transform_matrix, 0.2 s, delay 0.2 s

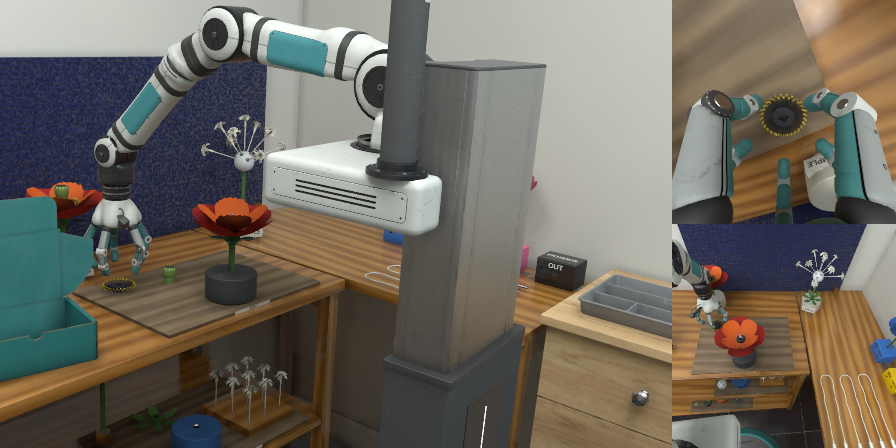R 717 54 74, -1 0 -100, 100 8 -1, 86, tips 0 -51 147, 48 -16 147, 30 41 147, -30 41 147, -48 -16 146. Camera -601 1118 641, 55 -79 -26, -81 -58 6
matrix: -0.083 0.997 -0.007 0.717 0.997 0.083 -0.002 0.054 -0.001 -0.007 -1.000 0.074; gripper: 0.086; thumb: 0.000 -0.051 0.147; index: 0.048 -0.016 0.147; middle: 0.030 0.041 0.147; ring: -0.030 0.041 0.147; little: -0.048 -0.016 0.146

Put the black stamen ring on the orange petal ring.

matrix: -0.083 0.997 0.002 0.716 0.997 0.083 0.003 0.054 0.003 0.002 -1.000 0.030; ring: -0.030 0.041 0.146; little: -0.048 -0.016 0.147
